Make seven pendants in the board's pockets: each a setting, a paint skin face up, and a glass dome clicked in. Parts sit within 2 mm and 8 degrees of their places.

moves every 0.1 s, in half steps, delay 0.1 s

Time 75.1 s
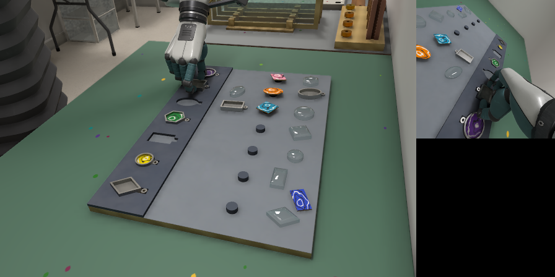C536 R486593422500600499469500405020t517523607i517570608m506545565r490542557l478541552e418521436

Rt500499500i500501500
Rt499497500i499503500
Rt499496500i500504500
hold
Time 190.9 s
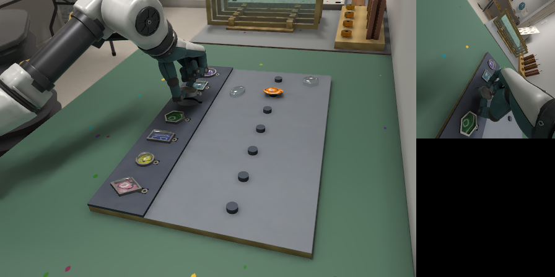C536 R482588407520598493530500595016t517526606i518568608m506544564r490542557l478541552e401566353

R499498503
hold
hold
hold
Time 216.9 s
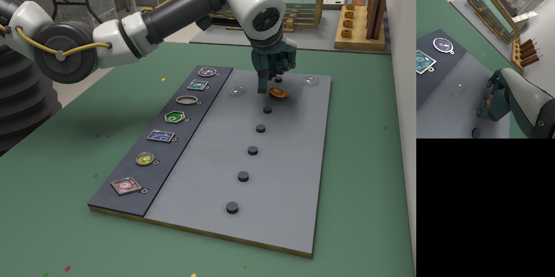C536 R523590414506600497535500594020t517523607i517571608m506543574r490541566l478539559e436554390

R498506501
R498502501
R504498503
R512496501
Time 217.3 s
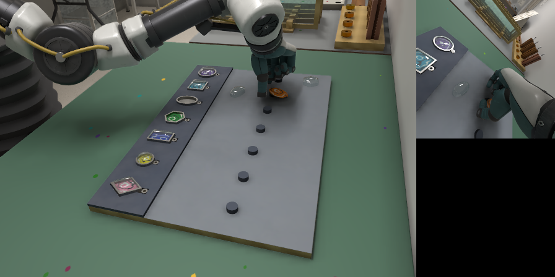C536 R524592413506600497535500594020t517523607i517571608m506543574r490541566l478539559e437554391

R517494503
R519496502
R520496504
R517496503
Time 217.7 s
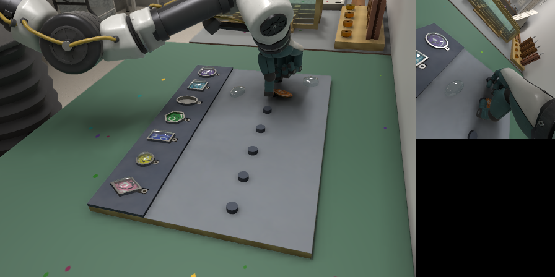C536 R528592414506600497535500594020t517523607i517571608m506543574r490541566l478539559e439550392

R512496503
R510494502
R505488502
R501482502
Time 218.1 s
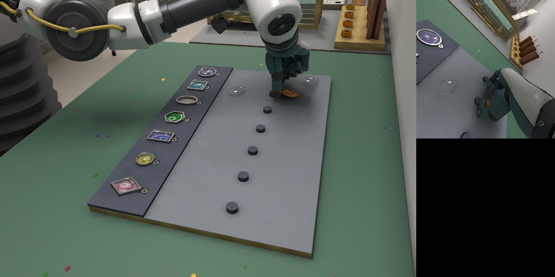C536 R531591414506600497535500594020t517523607i517571608m506543574r490541566l478539559e443545395

R496482500
R496486495500502500500
R498490486502508504500
R500490476503512505500
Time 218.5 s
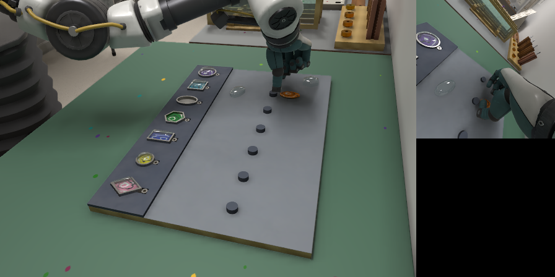C536 R531589413506600497536500593020t517523607i517571608m506543574r490541566l478539559e443545394

R501492469503514507500
R499494470503514507500
R499492479503512505500
R498490487501508502500
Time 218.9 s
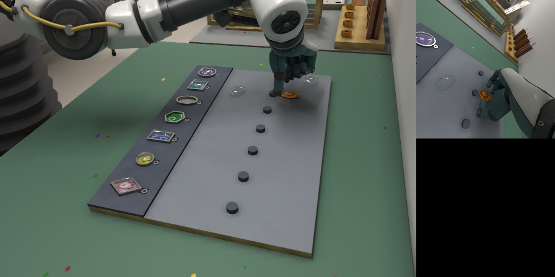C536 R531589407500600500545500589020t517523607i517571608m506543574r490541566l478539559e444544391

R497494495
hold
hold
hold
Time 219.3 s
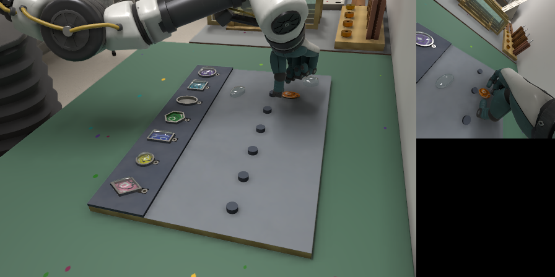C536 R531588406500600500547500588020t517523607i517571608m506543574r490541566l478539559e443544390

R508498507497492495500
R517502512495484489500
R515510513
R503518505497494495500
R496518502
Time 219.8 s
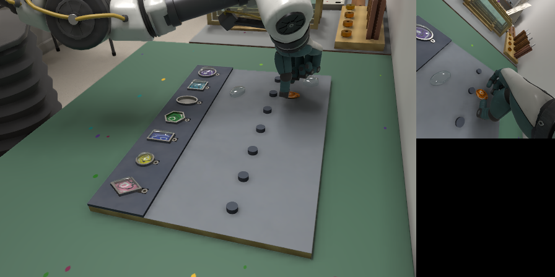C536 R534590408505600498540500592020t517523607i517571608m506543574r490541566l478539559e446539393

R496514500t500505500i500495500
R496508502
R496504502
R496500502i500497500
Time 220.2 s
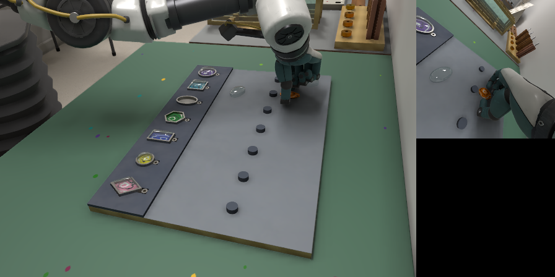C536 R535594408506600497540500592015t517526607i517568608m506543574r490541566l478539559e446539393

Rt500501499
Rt500502500
Rt500500499i500497499m500500499
Rt500502499i501495499m500500497r500500497l501500498
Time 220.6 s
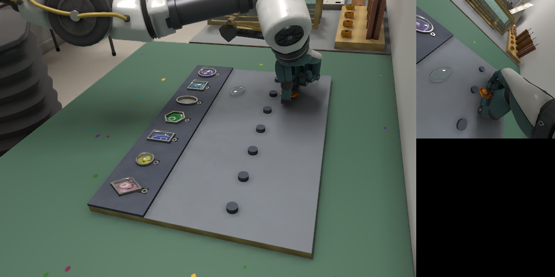C536 R535594408506600498540500592011t517528606i517566607m506543574r490541566l478539559e446539394

hold
Rt500502499m500500497r500500497l501501497
R496492500t500502500m500500497r500500497
R496486500i499500500m500500497r500500497l500500498
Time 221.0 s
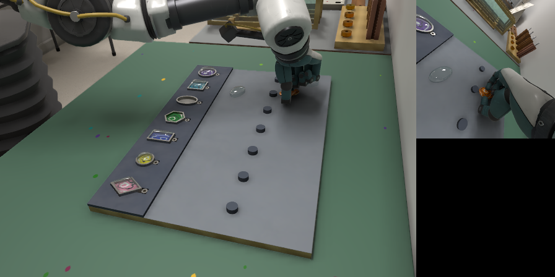C536 R535594408506600497540500592008t517530605i518562607m506543571r490540563l479540557e446539394

R496480502i500501500m500500497l500500498
R496476502i500502501r500501499l500500499
R495480503t501499501m500500501r500501500
R496486502r500500502l500500502
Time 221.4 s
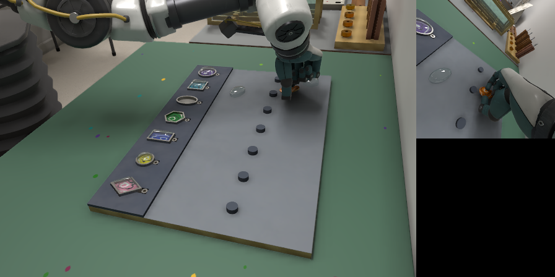C536 R535592408506600497540500592006t517532605i518562607m507543568r490541560l479540555e446540393

Rm500500503
R496494502t500499500r500500502
Ri500501500m500500502r500500502l500499502
hold
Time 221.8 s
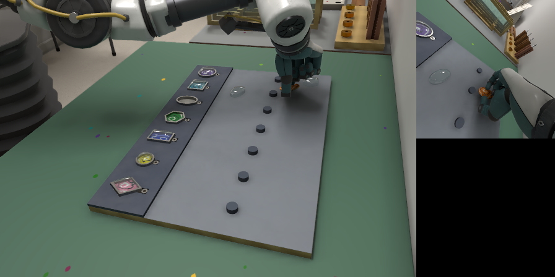C536 R535591408506600497540500592008t518531606i518563607m507543570r490541562l478540556e446540393

R496494502m500500501
R496488502m500500501
R496482502
R494480501m500500501r500500501
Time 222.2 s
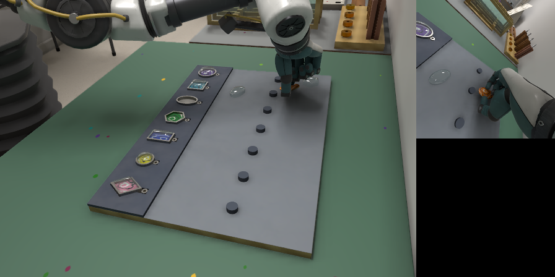C536 R535590408506600497540500592009t518530606i518564607m507543572r490541564l478539558e446540393

R487484500
R471484499
R451484499500498500500
R430488498500496500500
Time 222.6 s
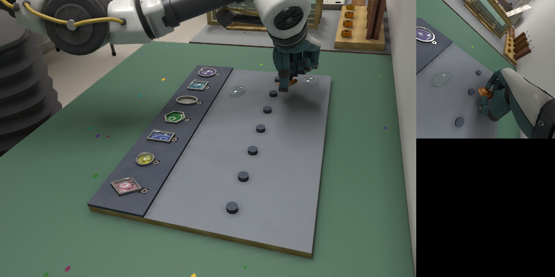C536 R533587408506600497540500592009t518530606i518564608m506543573r491541565l478539558e444543391

R417494497l501500501
R406498498501496502500
R402496498501494502500
R399496497501494502500
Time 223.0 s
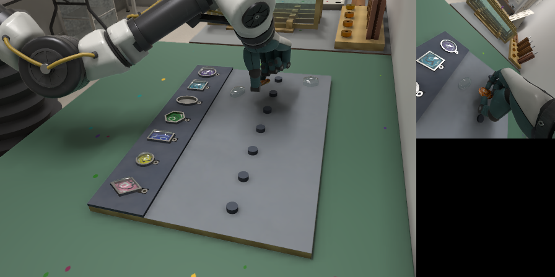C536 R518586407506600497538500593009t518530606i518564608m506543573r491541565l479539559e431558381

R402496498501494502500
R402498498501494502500
R403498497500494500500
R412500497
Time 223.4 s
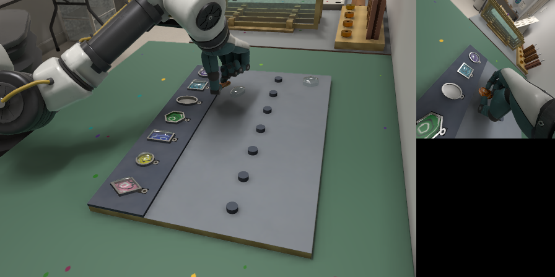C536 R496586407506600498533500594009t518530606i518564608m506543573r491541565l479539559e413565363

R428502499501496502500
R451506499
R470508501
R485506501
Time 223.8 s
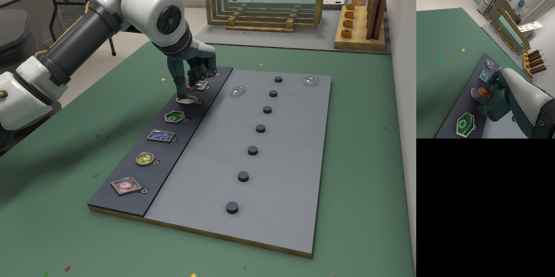C536 R483587407506600498531500595009t518530606i518564608m506543573r491541565l479539559e406564355

R495502503
R498500501
hold
hold
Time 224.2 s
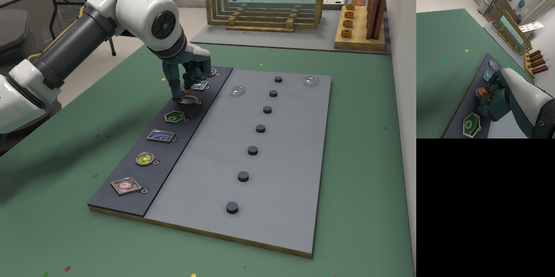C536 R482588407506600498531500595009t518530606i518564608m506543573r491541565l479539559e405564354

hold
hold
R501498502
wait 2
R498496501
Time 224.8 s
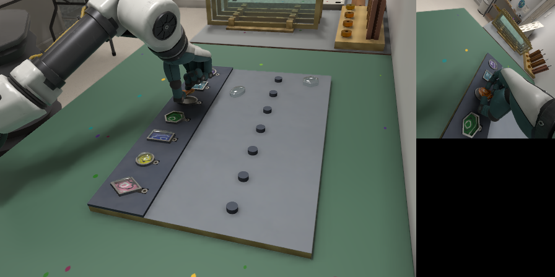C536 R482589407506600498531500595009t518530606i518564608m506543573r491541565l479539559e405564354

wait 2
R498502501499506498500
R497508499499512498500
R496510502500510500500
R498508501
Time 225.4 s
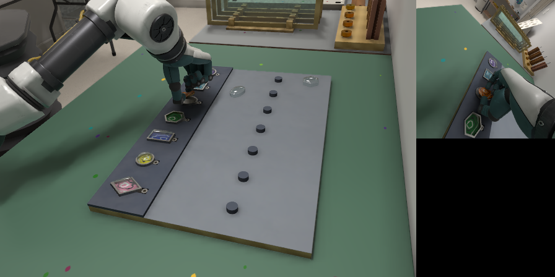C536 R482590406506600498536500593009t518530606i518564608m506543573r491541565l479539559e404565354

R498506501500502500500t499498500i499501500m500500501
Rt499496500i499504500r500500501
Rt499495500i499505500m500500502l500500501
hold
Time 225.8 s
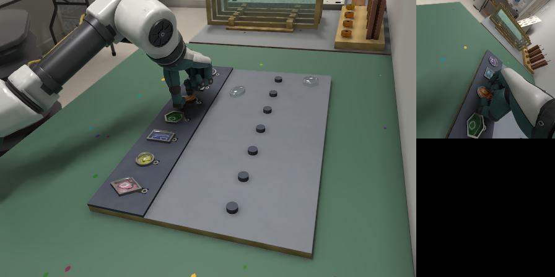C536 R482591406506600498537500593012t517527606i517566608m507543573r491541565l479539559e403566354

hold
hold
hold
R499494503
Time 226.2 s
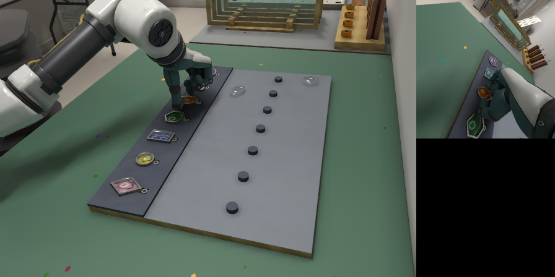C536 R482591406506600498537500593016t517525606i517569608m506543575r491541566l479539560e403566354

R499488503
R498484501
hold
hold
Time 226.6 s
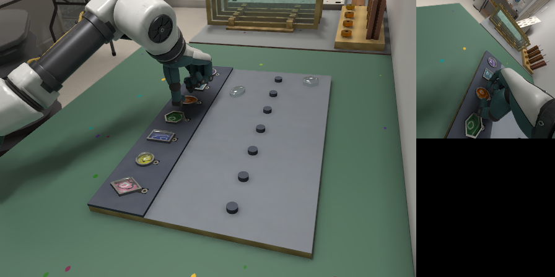C536 R482590406506600498537500593016t517525606i517569608m506543575r491541566l479539560e403565354

hold
R509484505500506500500t500496500i500504500
R521472508500514500500
R541476512500526500500
R555488514501534502500
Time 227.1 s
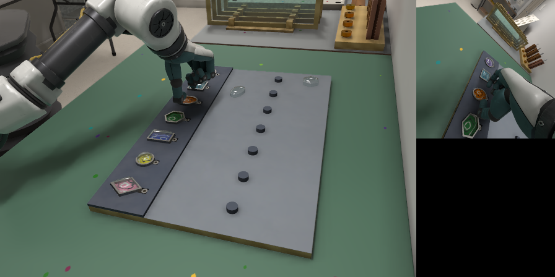C536 R484587407506600498541500591021t517522606i517572608m506543575r491541566l479539560e405566356

R563496516501538502500
R562496515500538500500
R561496516500540500500
R561496516500540500500
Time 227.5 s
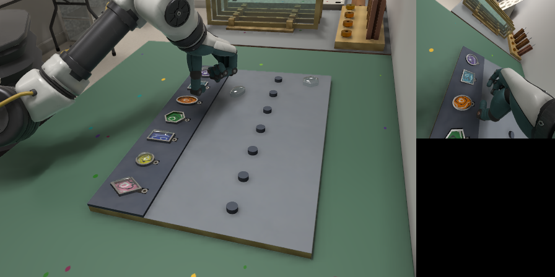C536 R498586409503600497564500577022t517521606i517573608m506543575r491541566l479539560e413570374

R562496515500540500500
R562496515500538500500
R562496515500538500500
R562496515499540498500
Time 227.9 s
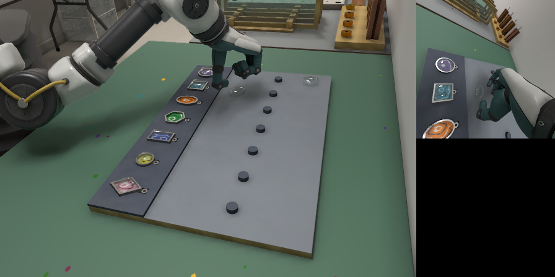C536 R510586412501600497582501557022t517521606i517573608m506543575r491541566l479539560e420569388

R561496513501540497500
R561496513501540497500
R561496513502540499500
R561496516500538500500
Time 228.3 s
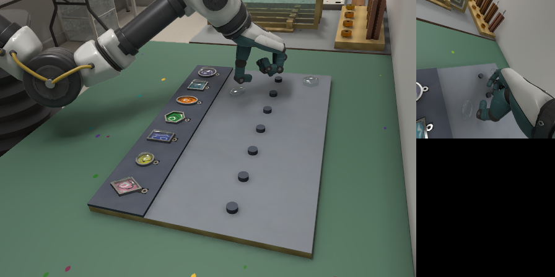C536 R521586414501600498594500535022t517521606i517573608m506543575r491541566l479539560e425566397

R562496515500538500500
R562496515501540497500
R562496515501540497500
R560496514501538497500
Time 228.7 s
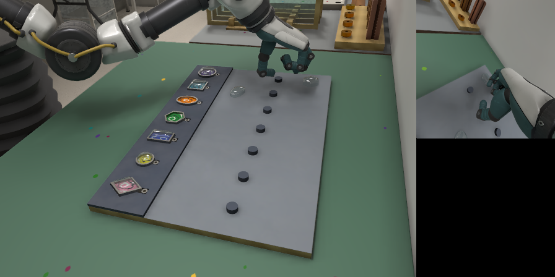C536 R536586417500600499600500506022t517521606i517573608m506543575r491541566l479539560e435555409

R552498511499534498500
R540502510499528498500
R525506506501518497500
R514508502501510497500
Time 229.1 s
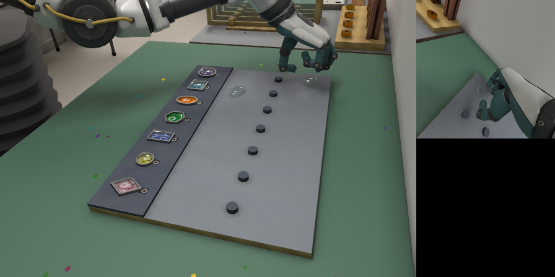C536 R545587419499600499599501486022t517521606i517573608m506543575r491541566l479539560e441545414

R504506500
R501500502500502500500
hold
hold
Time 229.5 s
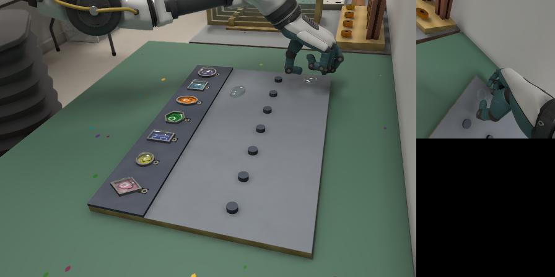C536 R547589419500600500598500482022t517521606i517573608m506543575r491541566l479539560e443541415

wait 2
R496496500
hold
R494496501
hold
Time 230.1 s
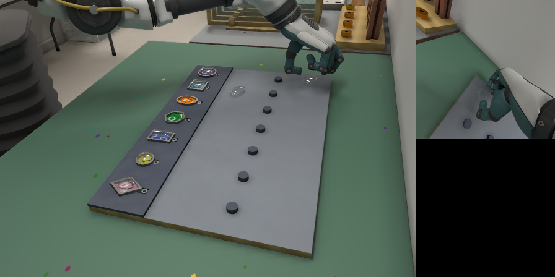C536 R547589420500600500598500481022t517521606i517573608m506543575r491541566l479539560e443541415

R496496500
hold
hold
R498508501
R498518501
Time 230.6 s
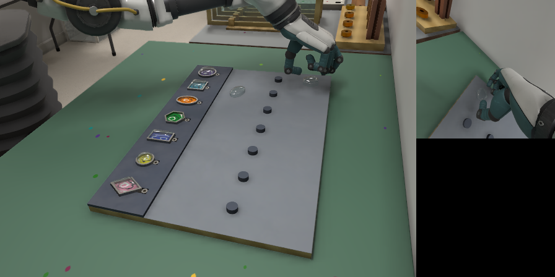C536 R547589419500600500598500481022t517521606i517573608m506543575r491541566l479539560e443541415

R498520501
R498514501t500505500i500495500
R498508501
R496502502i500495500
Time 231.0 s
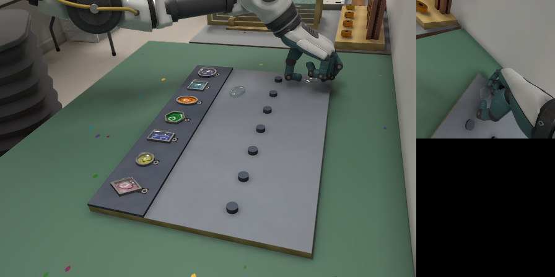C536 R547593419500600500598500481021t517522606i517572608m506543575r491541566l479539560e443541416

R496498502t500501500i500495500
Rt500499500i500498500m500500499
Rt500501499i500497498m500500497r499500498l500500498
Rt500502499r499500497
Rt501505499i501495498m500500497l501500497
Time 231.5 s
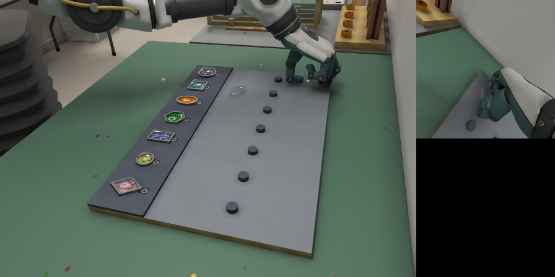C536 R548594419500600500598500481016t517524606i517568607m507543573r490541565l479539559e444540416

Rm500500497r500500497
Rm500500497r500500497l501501497
R496492502t500503499m500500497
R496486502m500500497r500500497l500500498
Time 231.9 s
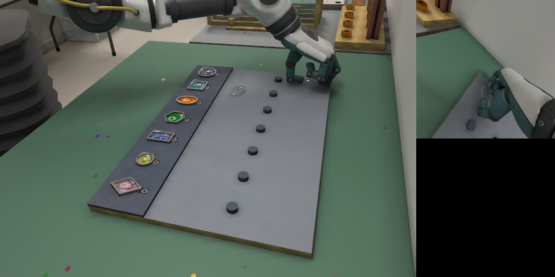C536 R547594419500600500598500481016t517525606i517568607m507543569r490540561l479540555e444540416

R496476500m500500497l500500498
R492466497m500500497r500501497l500500498
R480462492499498498500
R463466487500494500500m500501498l500501499
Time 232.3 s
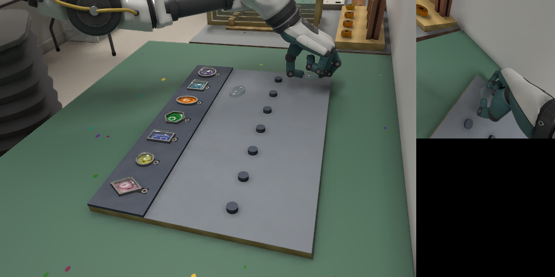C536 R547590419500600500598500481015t517525606i517568607m507543566r490541558l479540553e443542415

R443476478500490500500
R428486470500488500500r500501499l500501499
R415496465500488500500
R407496462500486500500
